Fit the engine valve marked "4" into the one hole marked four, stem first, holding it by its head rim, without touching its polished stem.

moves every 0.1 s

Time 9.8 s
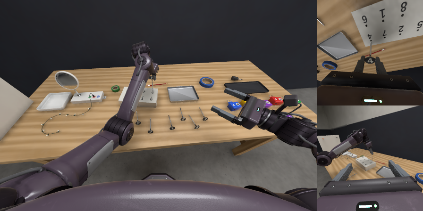C551 R560574323426507567567495574110e601604210 L490602391517592535409501542031e463591295

hold
hold
hold
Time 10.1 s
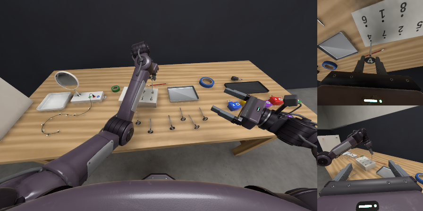C551 R560574323426507567567495574110e601604210 L490602391517592535409501542031e463591295

L500502499
L500505499
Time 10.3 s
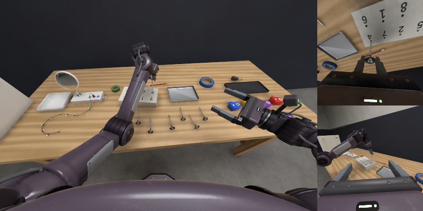C551 R560574323426507567567495574110e601604210 L490603391517592535409501542031e463591295

L499505499499500500500
L499503499
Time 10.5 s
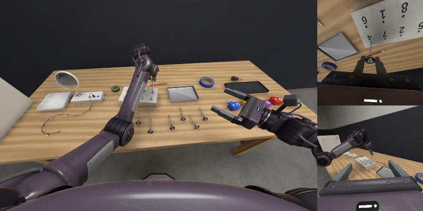C551 R560574323426507567567495574110e601604210 L490604391517593534409501542031e463592295

L499502499
L499503498
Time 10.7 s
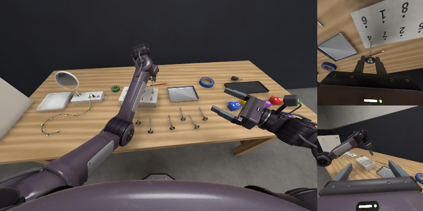C551 R560574323426507567567495574110e601604210 L490605391517593534409501542031e463592295

L499503498
L499503499
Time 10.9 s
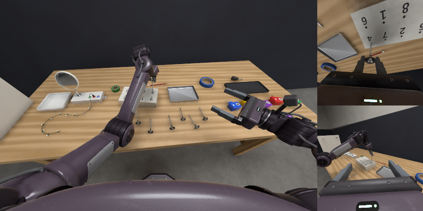C551 R560574323426507567567495574110e601604210 L490606391517593534409501542031e463592295

hold
hold
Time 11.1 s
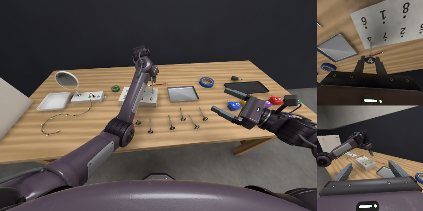C551 R560574323426507567567495574110e601604210 L490606391517593534409501542031e463592294

hold
L499504498
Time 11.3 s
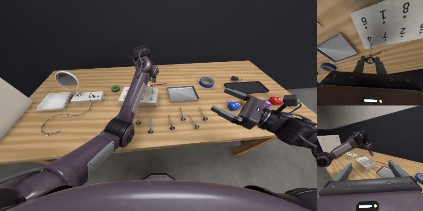C551 R560574323426507567567495574110e601604210 L490606391517593534409501542031e463592294

L500509498
L500513499
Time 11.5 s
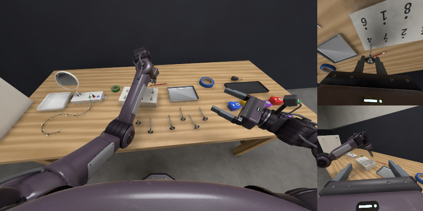C551 R560574323426507567567495574110e601604210 L490609391516593534409501542031e464593294

L499515499
L499514499
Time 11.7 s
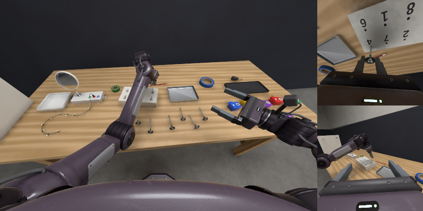C551 R560574323426507567567495574110e601604210 L490613391517593534409501542031e464595293

L499512499
L499509498
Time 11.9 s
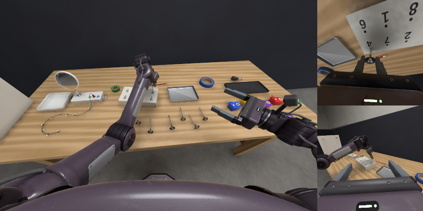C551 R560574323426507567567495574110e601604210 L490615391517593534409501542031e464596292

L499506499501500500500
L499504499
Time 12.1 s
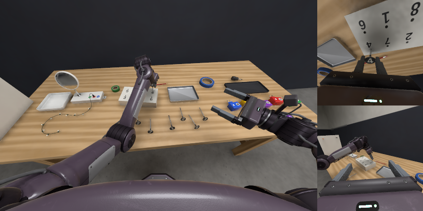C551 R560574323426507567567495574110e601604210 L491617391516593534409500542031e465596291

L499503499
hold
hold
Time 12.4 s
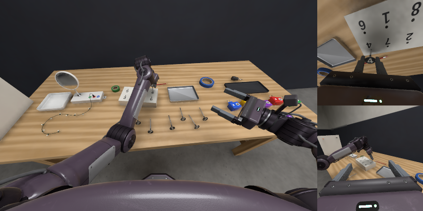C551 R560574323426507567567495574110e601604210 L491617391516592534409500542031e465597291

hold
L499501499500500500521
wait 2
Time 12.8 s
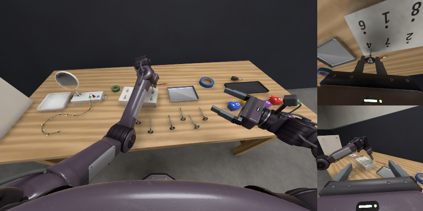C551 R560574323426507567567495574110e601604210 L491617391516592534409500542036e465597291

hold
hold
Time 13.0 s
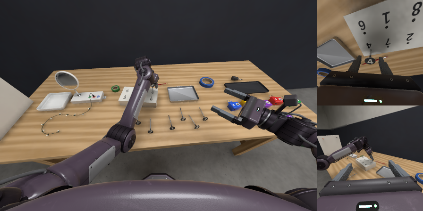C551 R560574323426507567567495574110e601604210 L491618391516592534409500542052e465597290

hold
L498495497500500500540
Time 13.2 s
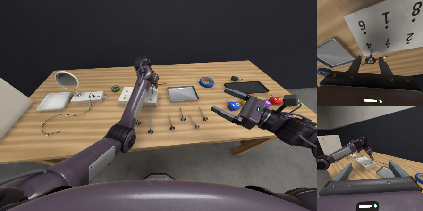C551 R560574323426507567567495574110e601604210 L491617391516593534409500542058e465597291

L497488496500500500540
L494478494502500499540
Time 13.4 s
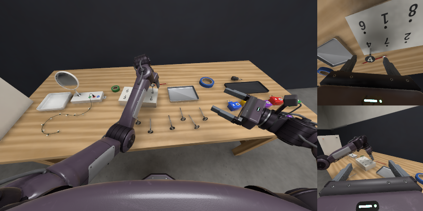C551 R560574323426507567567495574110e601604210 L490615391516592534409500542080e464597291

L490467490503500498530
L487462486505500497500
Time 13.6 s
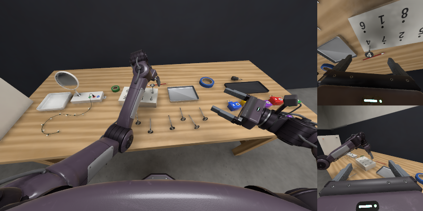C551 R560574323426507567567495574110e601604210 L487606388518591538409500542110e462597291

L483460485508500497500
L484465485508500496500e488504499
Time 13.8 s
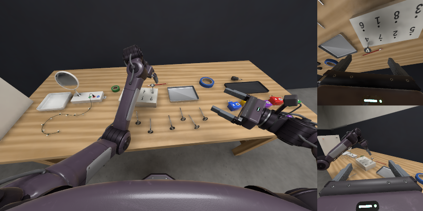C551 R560574323426507567567495574110e601604210 L484598385520588544409500542110e459600290

L487474488506500496500e490501501
L491484493504500498500e494500501
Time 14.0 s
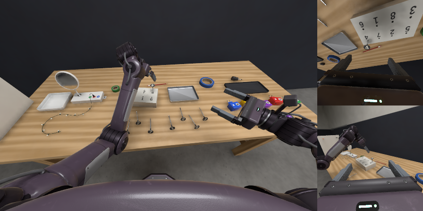C551 R560574323426507567567495574110e601604210 L482593383523585547409501542110e457600290

L496493497
hold
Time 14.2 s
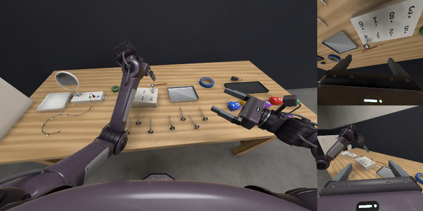C551 R560574323426507567567495574110e601604210 L481592382523585548409501542110e456600290

hold
hold
